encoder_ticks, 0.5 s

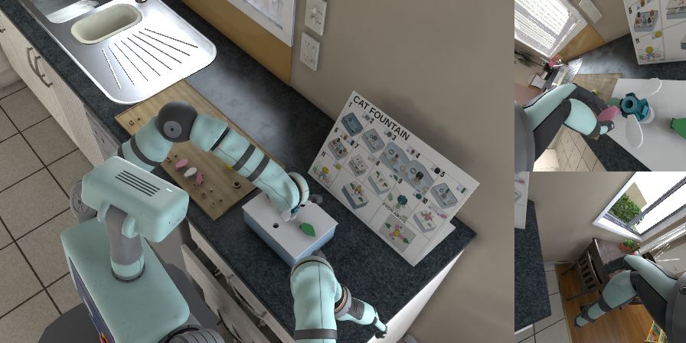R joints 153 105 -104 129 -145 144 -144, 365 -363 284, 0 0 -100, 64 -77 0, 81, tips 13 -10 103, 18 89 104, 3 90 105. L joints 147 23 -120 88 157 -107 169, 467 26 163, -6 3 -100, -38 -93 0, 17, tips 14 -23 104, 20 -53 106, 5 -54 105. Torso joints 212. Base. Camera 5 -535 1269, 35 48 -80, 81 -58 0
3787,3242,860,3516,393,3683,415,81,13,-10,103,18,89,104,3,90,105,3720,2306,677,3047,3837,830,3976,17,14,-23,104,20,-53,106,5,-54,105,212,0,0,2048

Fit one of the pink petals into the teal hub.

3787,3242,860,3516,393,3683,415,81,13,-10,103,18,89,104,3,90,105,3712,2298,674,3062,3816,853,3988,2,16,-42,97,19,-42,102,5,-44,101,212,0,0,2048
